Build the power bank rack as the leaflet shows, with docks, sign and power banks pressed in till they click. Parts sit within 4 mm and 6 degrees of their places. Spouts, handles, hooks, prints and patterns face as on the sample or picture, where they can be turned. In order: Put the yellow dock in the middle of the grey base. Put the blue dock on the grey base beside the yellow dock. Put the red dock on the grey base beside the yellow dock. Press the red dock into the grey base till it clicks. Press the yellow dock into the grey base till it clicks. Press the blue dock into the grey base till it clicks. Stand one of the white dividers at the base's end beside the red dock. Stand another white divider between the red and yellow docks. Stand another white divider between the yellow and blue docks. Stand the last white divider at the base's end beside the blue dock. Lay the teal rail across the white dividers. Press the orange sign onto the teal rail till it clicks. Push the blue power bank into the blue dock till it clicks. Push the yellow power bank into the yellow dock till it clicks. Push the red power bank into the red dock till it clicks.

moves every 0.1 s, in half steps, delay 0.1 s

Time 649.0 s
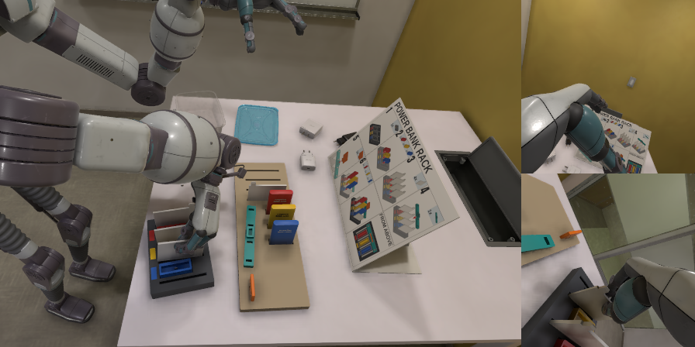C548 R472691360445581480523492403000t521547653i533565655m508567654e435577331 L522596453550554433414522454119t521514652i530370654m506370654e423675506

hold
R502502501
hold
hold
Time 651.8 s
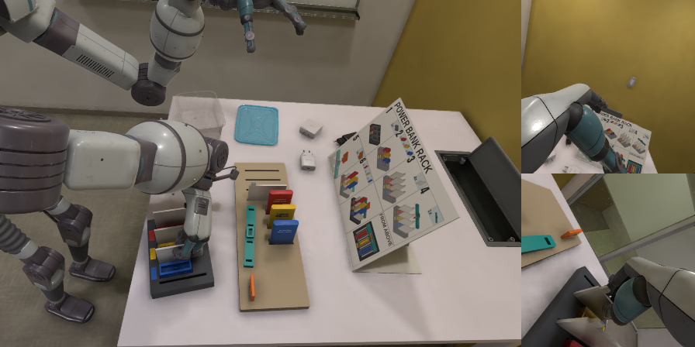C548 R470696360455588483522492403004t520544653i535567655m509569654e433581325 L522596453550554432414522454119t521514652i530370654m506370654e423675506

R505456504500504500500t501493500i501512501m500508500
R515440510502522501500t501492500i499510499
R524438518500540503500t501496500i499506499
R533446526502550504500t500500501i499501500
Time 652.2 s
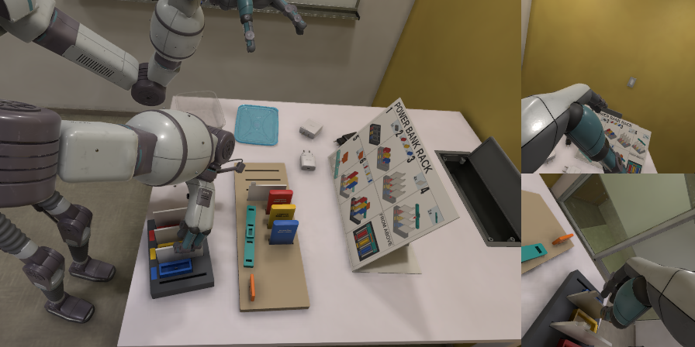C548 R473685362453588490507493401019t521537653i534577654m509577654e433577325 L522596453550554432414522454119t521514652i530370654m506370654e423675506

R535458530500554506500
R535464530500556506500
R533468529502554504500
R532474527502554504500
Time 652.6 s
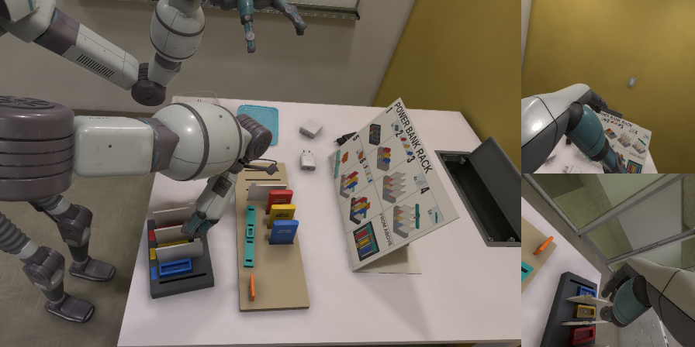C548 R481676369451586511468493406018t521539654i534577655m509577654e435581330 L522596453550554433414522453119t521514652i530370654m506370654e424675506

R529480527505556504500e510520522
R531486529505556504500e507514522
R532488527503554503500e506516518
R531494529503554503500e505526510
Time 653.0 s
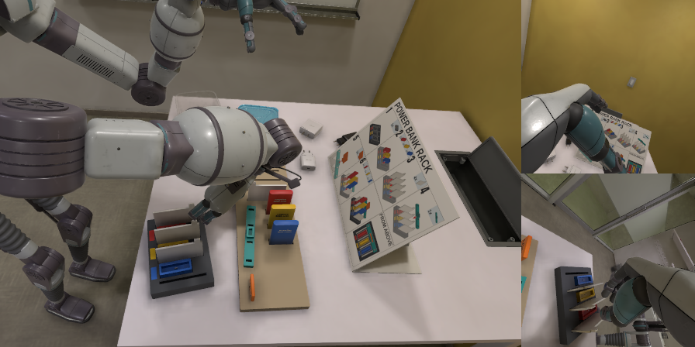C548 R487673376457585531433494426018t521539654i534577655m509577654e437585334 L522596453550554433414522453119t521514652i530370654m506370654e423675506

R529496527504556501500e503526500
R529500527504556501500
R529498527504554501500
R528500529504554501500
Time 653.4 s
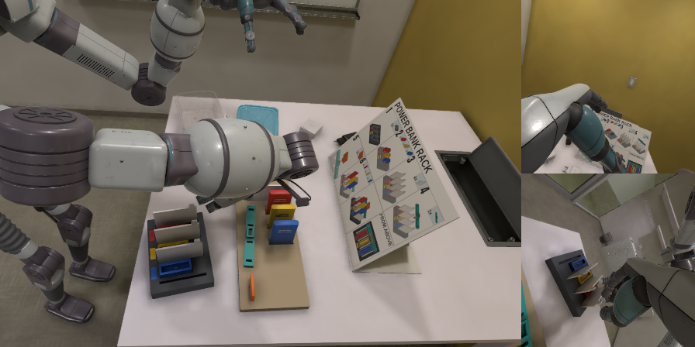C548 R495672383473584547409494459018t521539654i534577655m509577654e437590334 L522596453550554433414522454119t521514652i530370654m506370654e423675506

R528502529504556501500
R528500529506556500500
R528502529506556500500
R527504531506556500500e482500453
